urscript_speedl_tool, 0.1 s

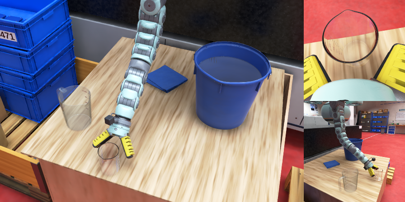R -116 835 696, -27 64 -71, -93 0 36, 87. Camera 1444, 2 65 76, 100 -2 0

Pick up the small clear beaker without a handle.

speedl(in_tool([-0.004, 0.003, 0.030, 0.00, 0.00, 0.00]), a=5)
rq_move(1)
